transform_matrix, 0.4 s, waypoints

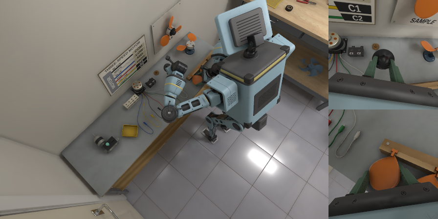R 316 153 17, 40 46 -79, 76 -65 0, 75. L 466 323 183, 65 -5 -76, -7 -100 0, 32. Base. Camera -203 843 1406, 32 -22 -92, -62 -78 -3
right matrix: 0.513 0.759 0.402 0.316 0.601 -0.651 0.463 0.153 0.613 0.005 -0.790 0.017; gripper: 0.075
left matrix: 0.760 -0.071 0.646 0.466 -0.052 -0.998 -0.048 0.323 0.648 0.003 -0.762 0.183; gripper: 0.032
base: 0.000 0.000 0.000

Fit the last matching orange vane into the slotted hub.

right matrix: 0.505 0.773 0.384 0.339 0.616 -0.634 0.467 0.130 0.605 0.001 -0.797 0.098; gripper: 0.070
left gripper: 0.000
